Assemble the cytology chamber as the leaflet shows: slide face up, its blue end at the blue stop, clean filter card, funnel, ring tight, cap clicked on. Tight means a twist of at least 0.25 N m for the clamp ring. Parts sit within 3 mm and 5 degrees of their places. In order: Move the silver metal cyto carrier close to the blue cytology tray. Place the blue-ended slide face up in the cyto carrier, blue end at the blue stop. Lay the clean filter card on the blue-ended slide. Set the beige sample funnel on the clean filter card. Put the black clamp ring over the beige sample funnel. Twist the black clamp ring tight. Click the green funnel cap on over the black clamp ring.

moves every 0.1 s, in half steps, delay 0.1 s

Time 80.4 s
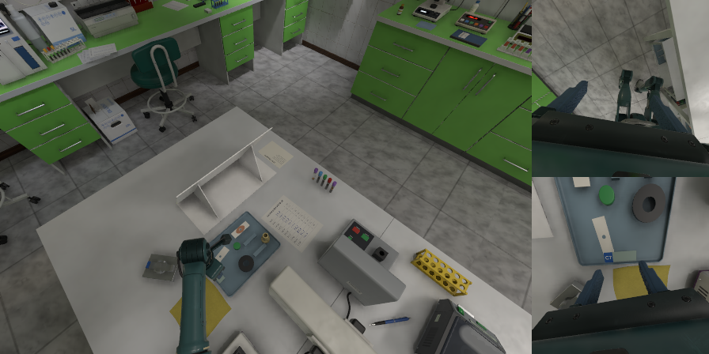C555 R459694291500600500589500454054e466641216 L268637245500600500599500511110e214612201

R511500491499414498500
R510500489499410498500
R510500489500410500500
R513500490500408500500
R511500491500410500500
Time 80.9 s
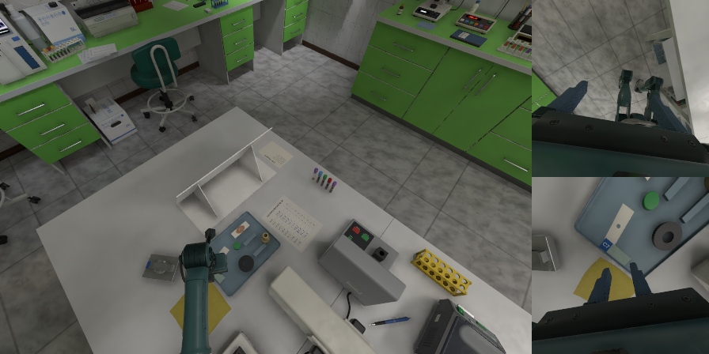C555 R461694288500600500597500526034e467642214 L268637245500600500599500511110e214612201

R509500492500428500500
R506500494500450500500e499494494
R503500498498468501500
R502498499500482500500
hold
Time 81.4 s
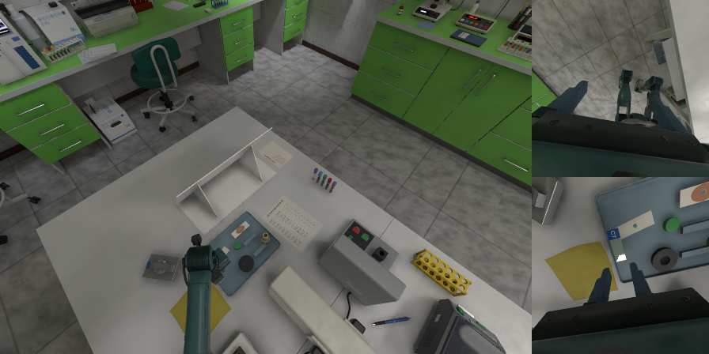C555 R463694287500600500571500570034e467642212 L268637245500600500599500511110e214612201

R500500500500498500500
R500500500
hold
hold
R500504500500500500473
R501510502
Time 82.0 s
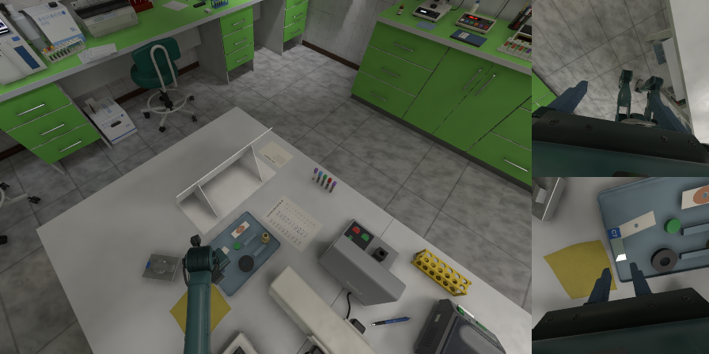C555 R463694287500600500570500572029e467642212 L268637245500600500599500511110e214612201

R501522502
R499532503501500497500
R500540504
R500542504503500498500
R499540503
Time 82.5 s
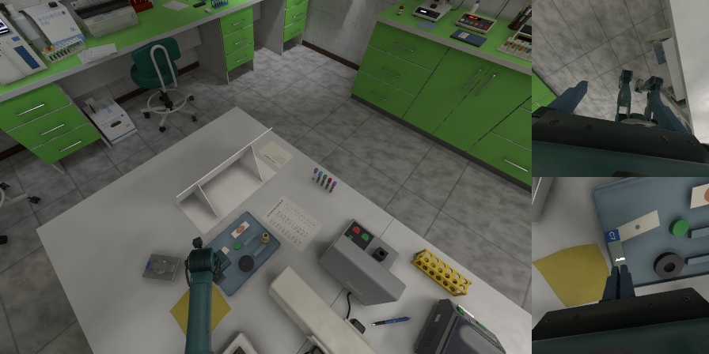C555 R463703288502600501570498572004e467643212 L268637245500600500599500511110e214612201

R500538500
R500530500
R500522500
R500514500
R500508500
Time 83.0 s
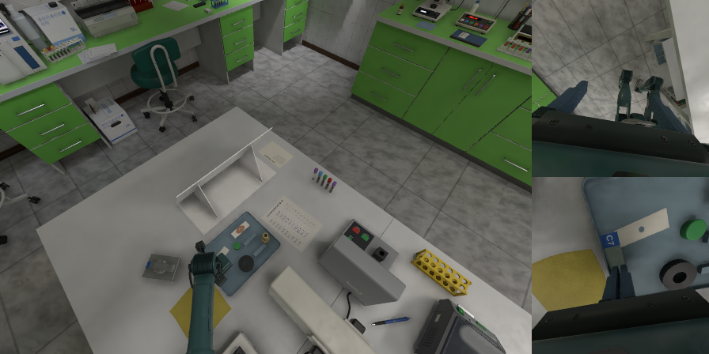C555 R463710288502600502570498572004e467644213 L268637245500600500599500511110e214612201

hold
hold
R501504502500496500500
R502504503500494500500
R506504506500488500500
R508504509500482500500
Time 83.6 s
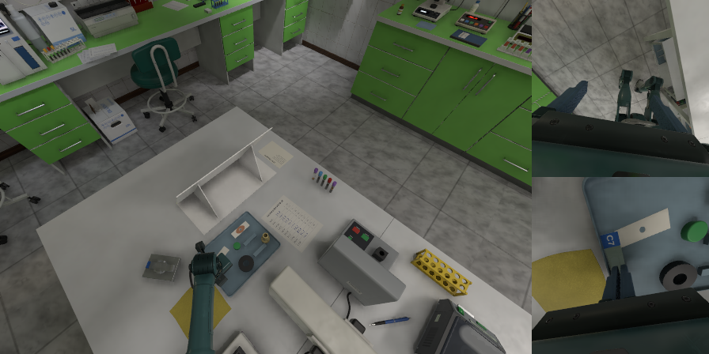C555 R464710288502600502568497573004e467644213 L268637245500600500599500511110e214612201

R512504511499478498500
R513504513499474498500
R512504511500474500500
R509504511500478500500
R507504507500486500500
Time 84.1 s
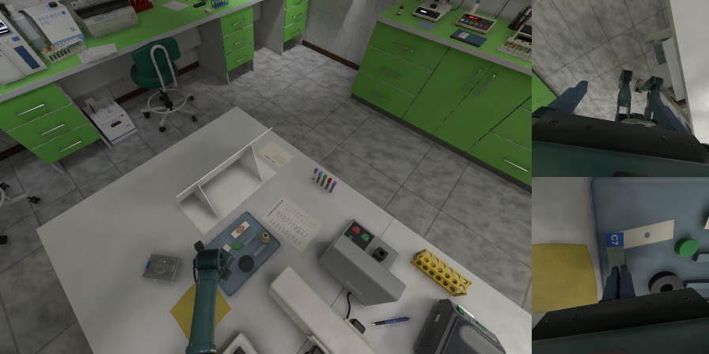C555 R466710291501600502550497587004e466643216 L268637245500600500599500511110e214612201

R505504504500492500500
hold
hold
hold
R507504503
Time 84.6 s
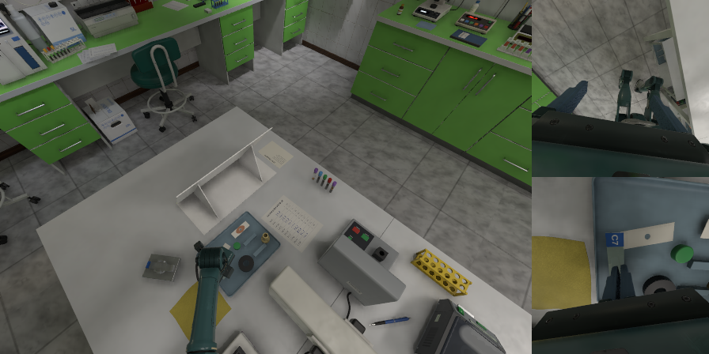C555 R467710292501600502545497589004e466643217 L268637245500600500599500511110e214612201

R510504505
R511504507
R511504507
R508502505
R504500502
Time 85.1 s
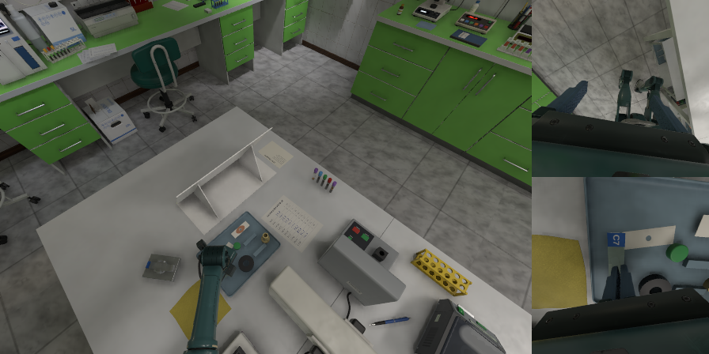C555 R469710293501600502545497589004e465643218 L268637245500600500599500511110e214612201

R502494499499504498500
R501488497499506498534
R497482495498510501500
R496478493498516501500
R497480492498518501500
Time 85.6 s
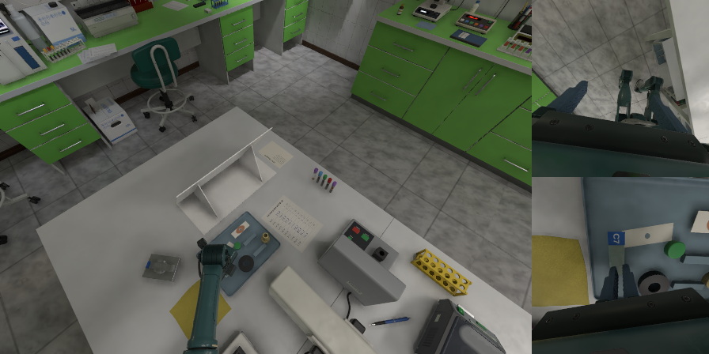C555 R469708293501600501549498587014e465643218 L268637245500600500599500511110e214612201

R499482494498518501500
R497488495498512501500
R498492497498508501500
R499496498
R500498500500502500500
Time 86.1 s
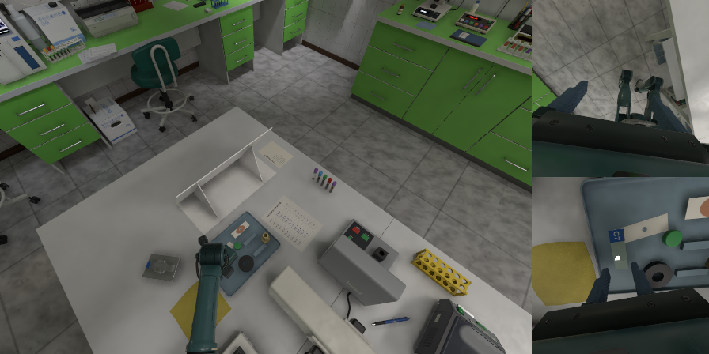C555 R468704291500600500561500579038e466642217 L268637245500600500599500511110e214612201

hold
hold
hold
R500500500500502500505
R500502500500504500500
R501508502500506500500
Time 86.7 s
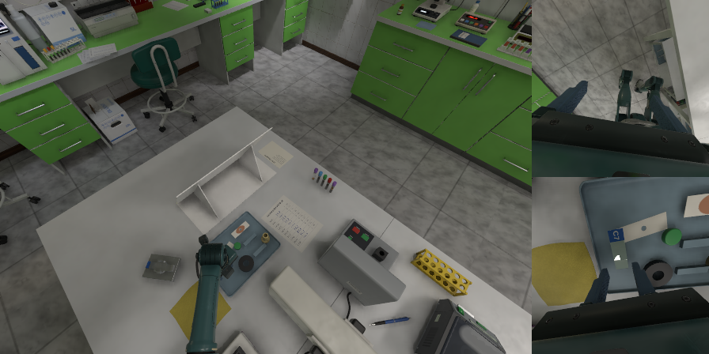C555 R468703291500600500562500579043e466642217 L268637245500600500599500511110e214612201

R501514502500508500500
R500522500500508500500
R500528500501506502500
R500526500
R500520500
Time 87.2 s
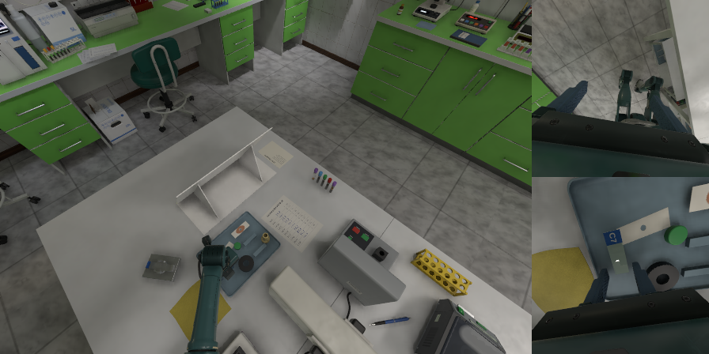C555 R468709292500600500566500575043e465643217 L268637245500600500599500511110e214612201

R500512500
R500506500
hold
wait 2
R502502499500500500485
hold
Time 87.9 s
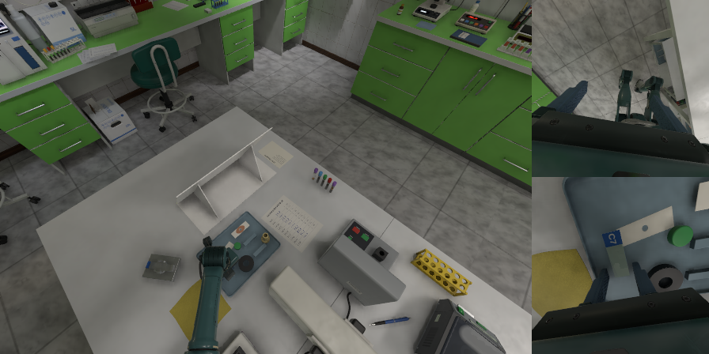C555 R468710292500600500566500575042e465644218 L268637245500600500599500511110e214612201

hold
R500502500
hold
R500508500
R500514500
R500520500
R500526500500500500496
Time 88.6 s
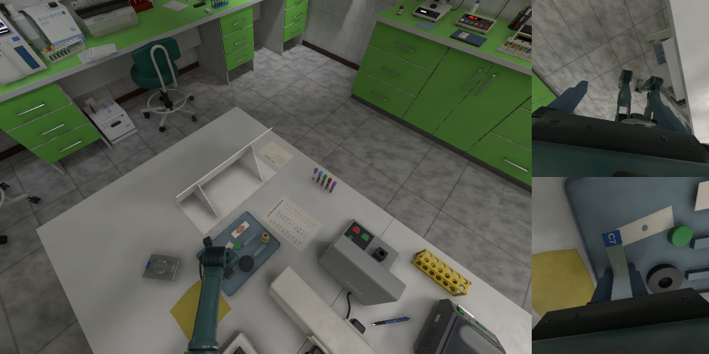C555 R468710292500600500566500575027e465644218 L268637245500600500599500511110e214612202

hold
hold
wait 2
R503524498
R503518498
R503512498
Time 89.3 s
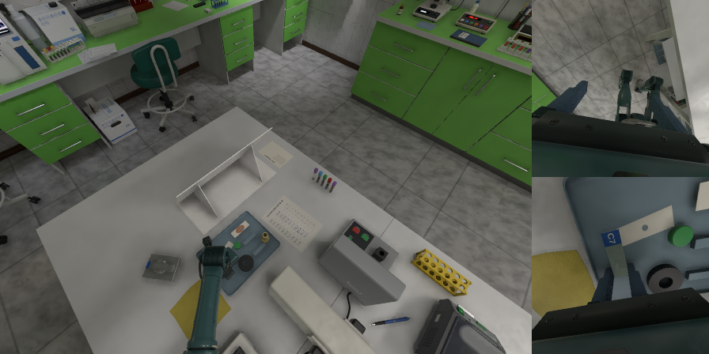C555 R468710292500600500566500575026e465644218 L268637245500600500599500511110e214612201

R503504498
R503496498e500492496
R503486498
R500478500
R500482500
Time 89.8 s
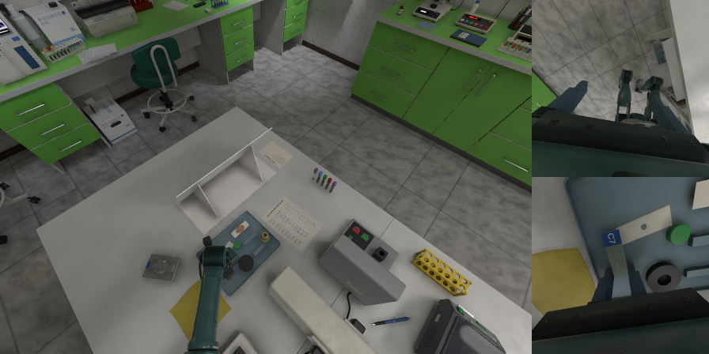C555 R468708291500600500566500575026e466643217 L268637245500600500599500511110e214612202

R500488500
hold
R500498500
hold
hold
R498496501
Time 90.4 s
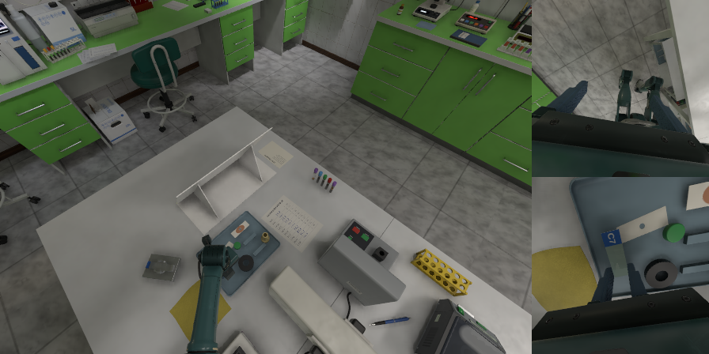C555 R469706291500600500566500575026e466642217 L268637245500600500599500511110e214612201

R498490501
R500476500
R498462501
R485452502500496500500
R464454503499488498500
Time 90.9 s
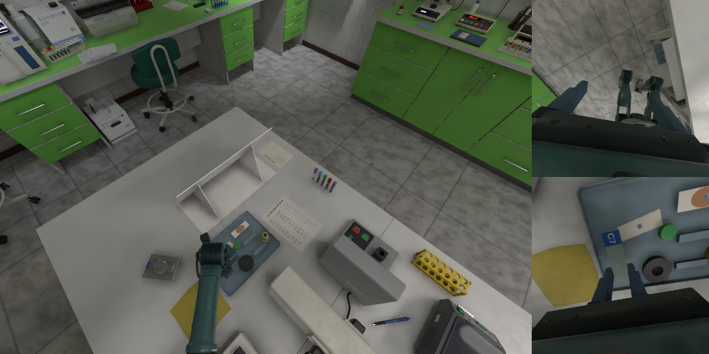C555 R468700292500600500566500575026e466642216 L268637245500600500599500511110e214612202

R434468504499478498500
R409484505500470500500
R390494505498464501500
R381500506498460501500e483482534
R378504505500458500500e479478539
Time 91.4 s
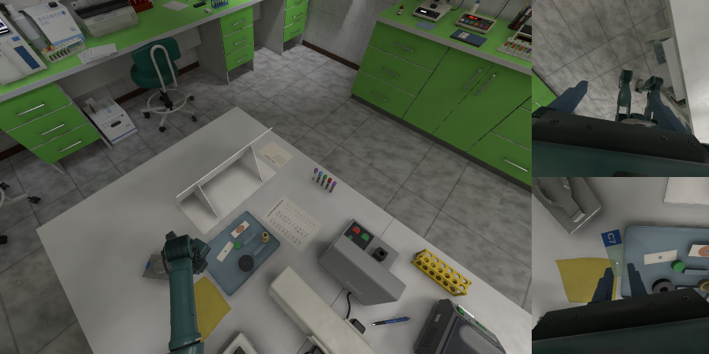C555 R446694293500600500545500589026e464640219 L268637245500600500599500511110e214612202

R386502506500462500500
R408504503499470503500
R432508505499478503500
R456510502501484502500
R471510502500490500500
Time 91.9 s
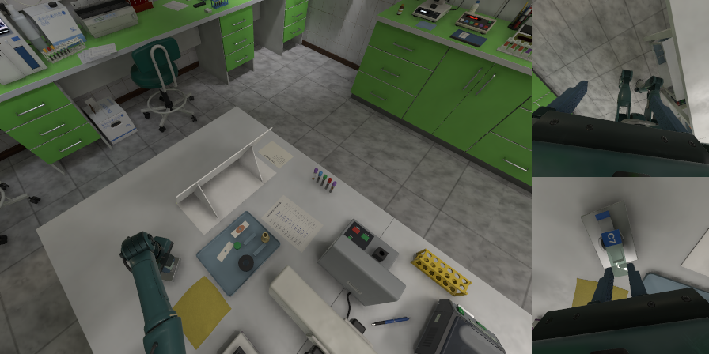C555 R421695294501600500517500598026e459635229 L268637245500600500599500511110e214612202

R484508501500494500500
R492508503
hold
R500502500
R500502500
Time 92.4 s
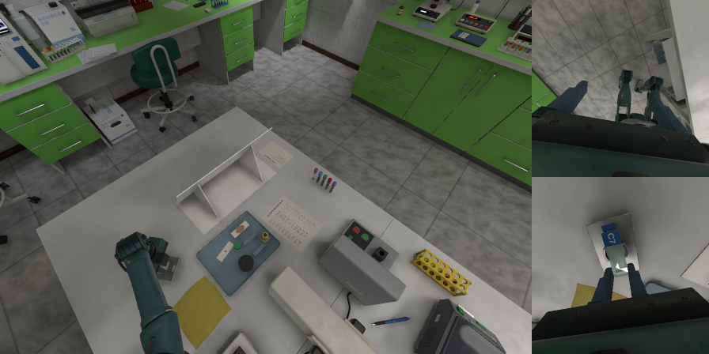C555 R418697295501600500513500599026e457635232 L268637245500600500599500511110e214612202

hold
hold
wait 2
R499504498
R499510498
R501514497499498503500
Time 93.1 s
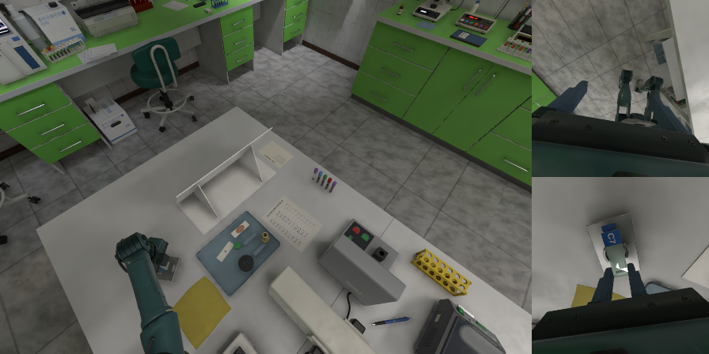C555 R418698294501600500513500599026e457635232 L268637245500600500599500511110e214612201

R499518498
R499520498
R499518498
R500514500
R500510500
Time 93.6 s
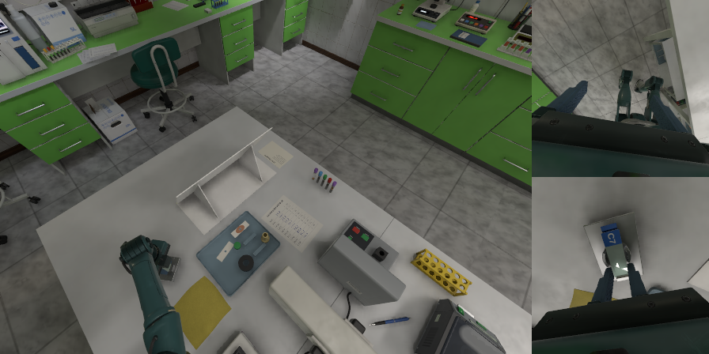C555 R417703294500600500513500599026e458637232 L268637245500600500599500511110e214612201

hold
hold
R500502500500500500512
hold
hold
hold
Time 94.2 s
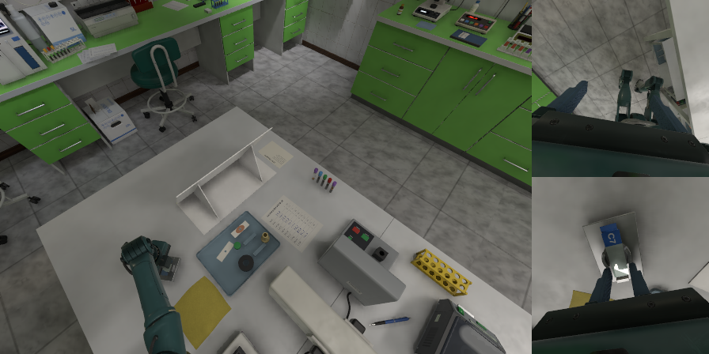C555 R417704294500600500513500599038e458637232 L268637245500600500599500511110e214612201

hold
hold
R500494500
R500484500
R503470501500504500500
R508460502500512500472
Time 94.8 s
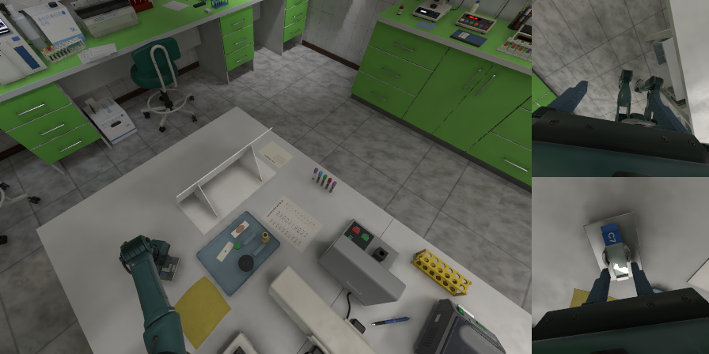C555 R418701294500600500513500599038e458637231 L268637245500600500599500511110e214612201

R525462506500532500500e504486491
R542472511500554500500
R558486513500574500500
R567496517500588500500
R573500518499594498500
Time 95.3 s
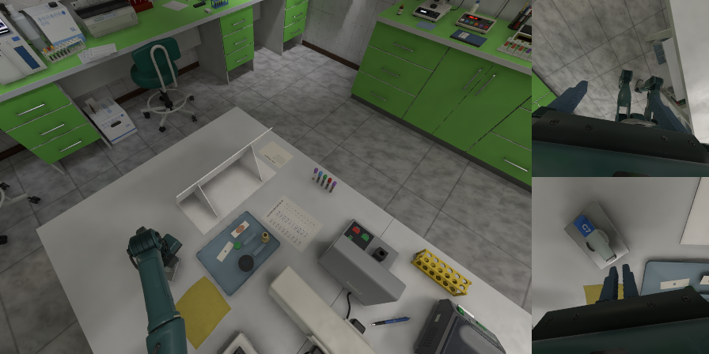C555 R428694296499600500556500583009e459635229 L268637245500600500599500511110e214612201

R573500518499596498500e503498493
R573500518501596497500
R573498518502596499500
R573502515500594500500
R571502515500592500500
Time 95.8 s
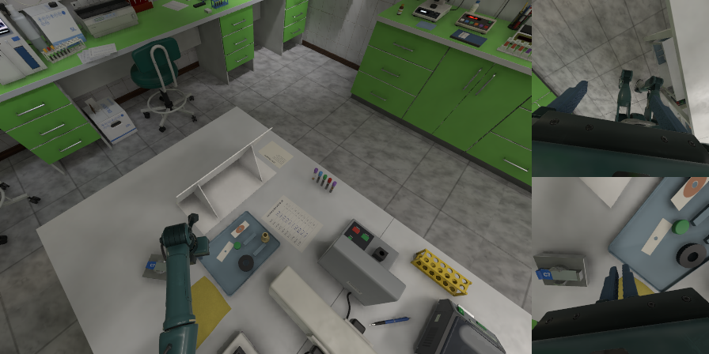C555 R450694302499600500600501498009e460636227 L268637245500600500599500511110e214612201

R559500515501578497500
R545500512501560497500
R531500509500542500500e494492506
R520500506500528500500
R512498504502516499500
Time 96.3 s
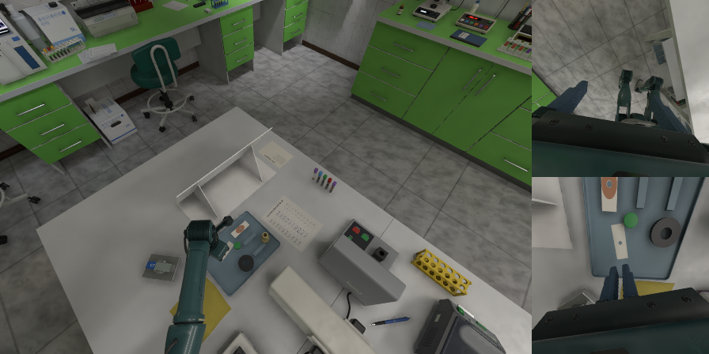C555 R461694304499600500587501450009e459636229 L268637245500600500599500511110e214612201

R507500500499508498500
R504500500500504500500
hold
hold
hold
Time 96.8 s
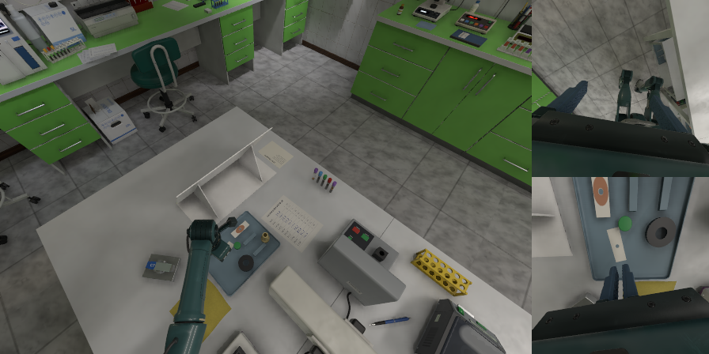C555 R462694305500600500584500445009e459636229 L268637245500600500599500511110e214612201

R500504500501500497500
R500512500504500495500
R499524498506500491500
R496534498510498486500
R494544499512498485500
R496546498513500487500
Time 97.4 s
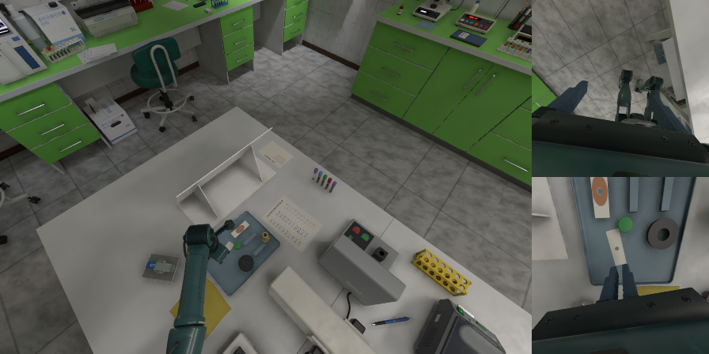C555 R461700304508599506584497446009e461638226 L268637245500600500599500511110e214612201

R497542499508500490500
R499534498504498495500
R499526498
R500518500502500499500
R500510500
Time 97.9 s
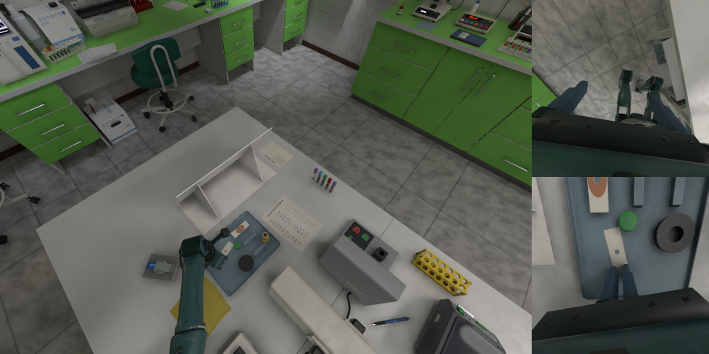C555 R461709304514598511584494446009e462640225 L268637245500600500599500511110e214612201

hold
R499506498
R496504498
hold
R498506497
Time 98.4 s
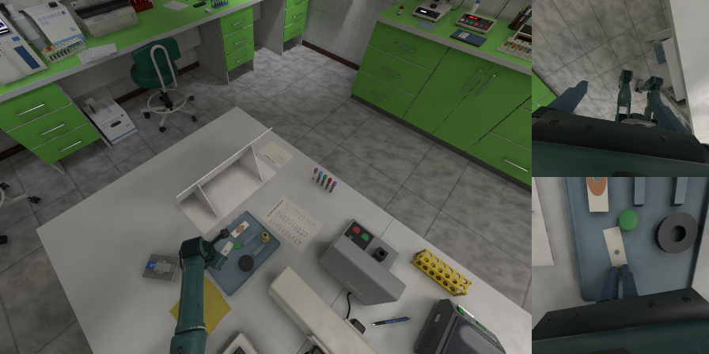C555 R461710304515598512584494446009e462640225 L268637245500600500599500511110e214612201

hold
hold
R501504497498498501500
R499504498498494501500
R499504498498486501500
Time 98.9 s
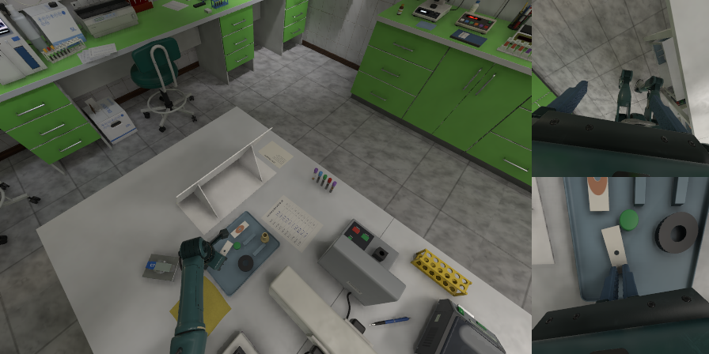C555 R461710304514598512584494447009e462640224 L268637245500600500599500511110e214612201

R499504498498476501500
R500504500498470501500
R500504500497466499500
R498504501497466499500
R498504501498466501500
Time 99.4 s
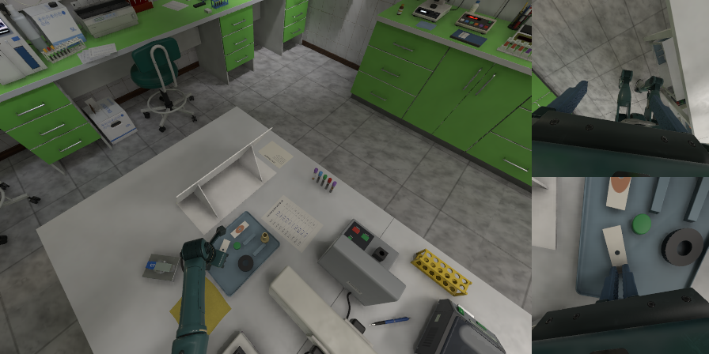C555 R460710304511598515595494469009e463641223 L268637245500600500599500511110e214612201

R499504498500464500500
R499504498500464500500
R499504498498464501500
R499504498498464501500
R498504497497464499500
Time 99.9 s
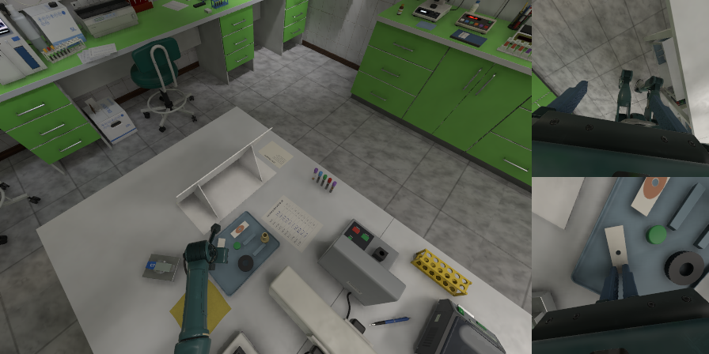C555 R460710305505598518600495501009e464642222 L268637245500600500599500511110e214612201

R498504497497464499500
R499504498500464500500
R499504498500464500500
R499504498498464501500
R499504498497466499500
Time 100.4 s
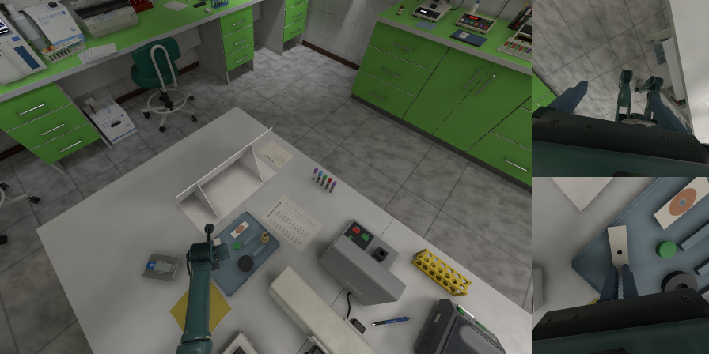C555 R459710305498598518593495537009e464643221 L268637245500600500599500511110e214612201

R499504498499470498500
R499504498499474498500
R501504497498480501500
R501504497498488501500
R502502499
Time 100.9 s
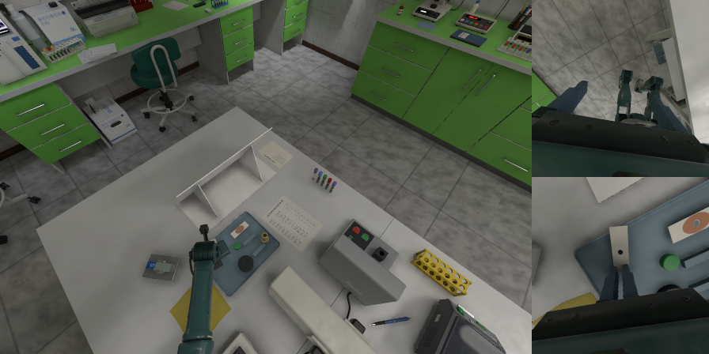C555 R458710305495598517584495555009e464643221 L268637245500600500599500511110e214612201

R502500499
R500496500497500499500
R501492502494502499528
R499488503491502496500
R498488504485502495500
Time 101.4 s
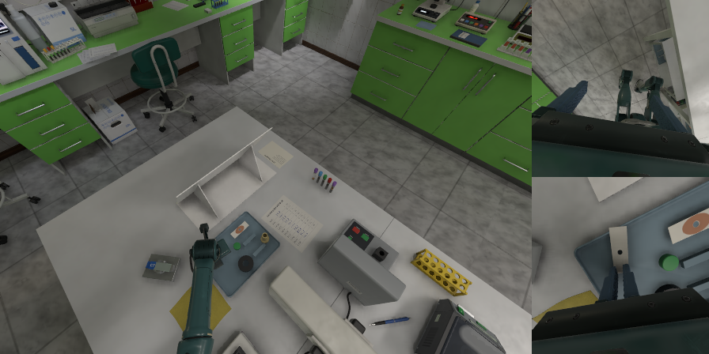C555 R459709305496599514584496555015e463643222 L268637245500600500599500511110e214612201

R499488506482504495500
R497490507483504496500
R498492504488504496500
R498494501493502497500
R498496501496500498500
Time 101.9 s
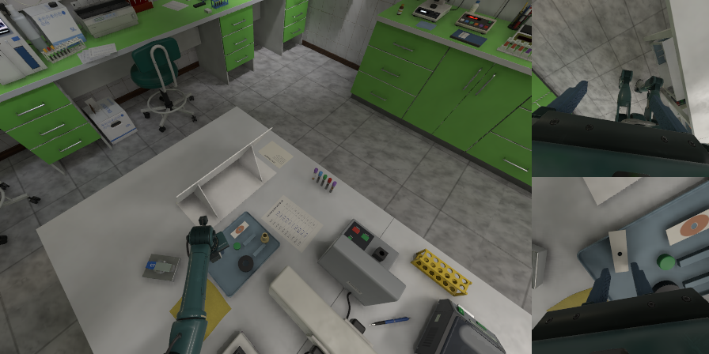C555 R458706306500600501585499553037e459640231 L268637245500600500599500511110e214612201

R501498502497500499500
hold
hold
hold
R500502500500502500505
R500504500500504500500
